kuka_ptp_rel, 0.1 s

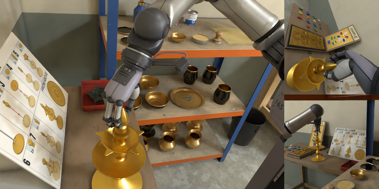R joints 124 27 61 93 -64 -41 6, 531 39 246, 0 -1 -100, 62 78 -1, 25, tips 10 19 104, 20 57 105, 6 58 105, -9 36 47. Torso joints 768. Base. Camera 549 392 578, -12 -79 -60, -99 7 10

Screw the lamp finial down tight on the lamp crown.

PTP_REL {A1 4.46, A2 -5.50, A3 -4.29, A4 0.94, A5 -2.27, A6 -0.45, A7 16.13}
GRIP(10.8)
